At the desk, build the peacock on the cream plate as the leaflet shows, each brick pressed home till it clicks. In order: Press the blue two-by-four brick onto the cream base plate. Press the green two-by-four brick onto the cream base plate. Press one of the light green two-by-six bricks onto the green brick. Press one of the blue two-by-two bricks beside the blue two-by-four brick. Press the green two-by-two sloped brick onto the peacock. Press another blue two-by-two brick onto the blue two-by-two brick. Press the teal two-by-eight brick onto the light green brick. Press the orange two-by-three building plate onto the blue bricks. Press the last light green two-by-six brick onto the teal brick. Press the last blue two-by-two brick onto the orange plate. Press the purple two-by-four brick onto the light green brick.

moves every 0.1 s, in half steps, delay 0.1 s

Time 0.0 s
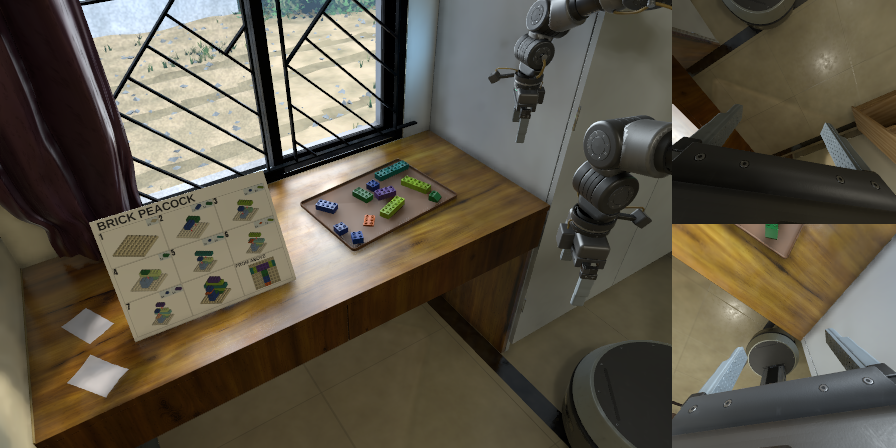C538 R615665551500600500519500598110e650561511 L603671415500600500481500402110e627580364

hold
B502500502
B509500507
B518500515
B527501523
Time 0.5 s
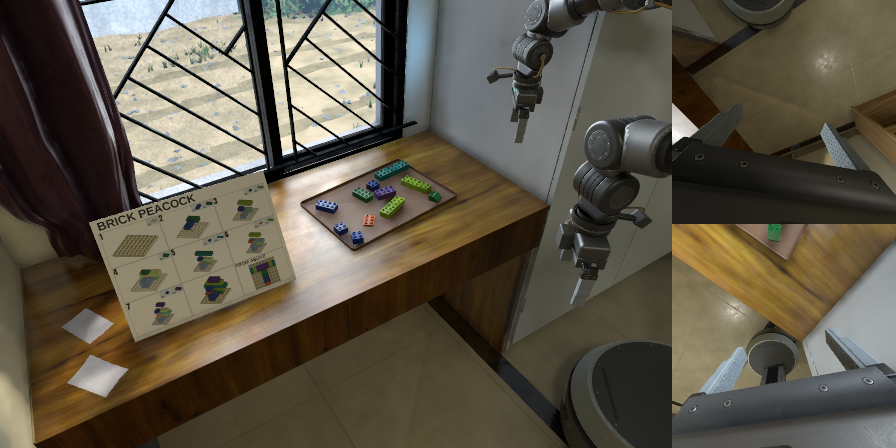C538 R612664550500600500518500598110e648562511 L602671414500600500482500402110e626580363

R491504498 B536501530
L495504497 B544501535
B551502540
B557502548
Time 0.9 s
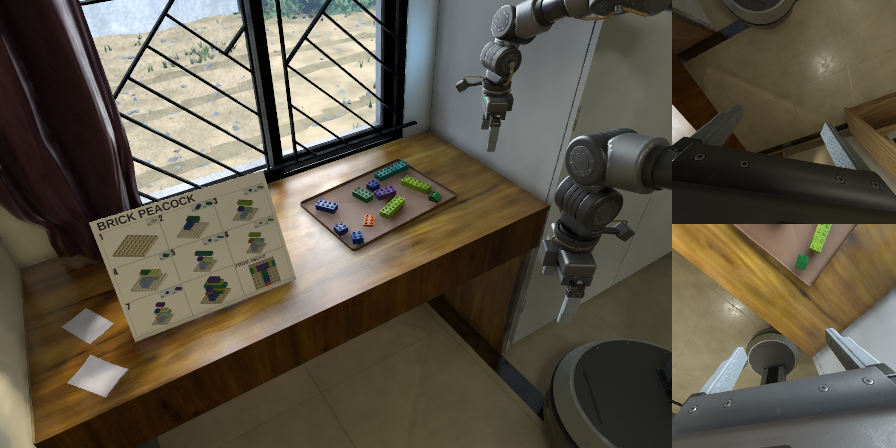C538 R588665539500600500509500600110e631561505 L590671403500600500491500400110e620580356

R498500498 B562503551
B566503554
L498502496 B569504556
B569504556
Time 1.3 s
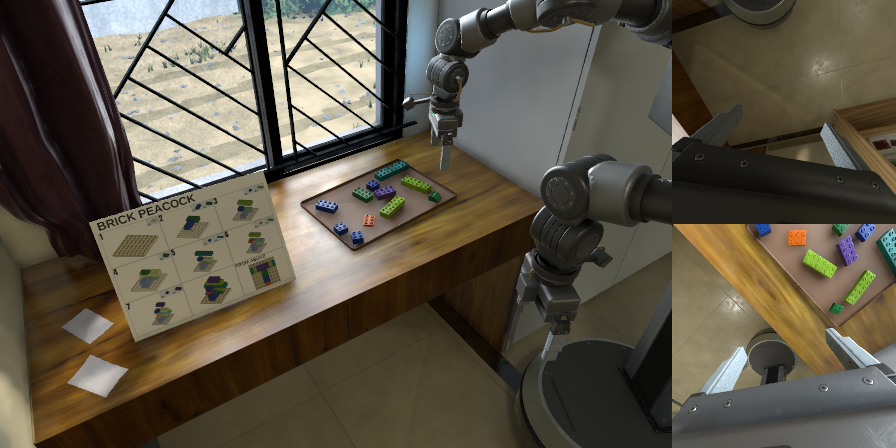C538 R552665518500600500494500600110e600561491 L575671384500600500506500400110e612580342

B569504556
B567503553
B565503552
B561503550
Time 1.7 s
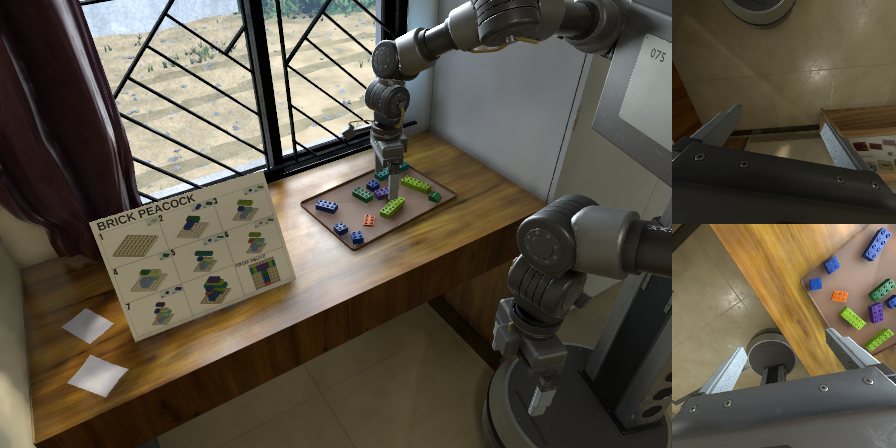C538 R516665489500600500478500598110e569562470 L561671360500600500522500402110e604580325

B555503545
B549502539
B541502532
B534501527
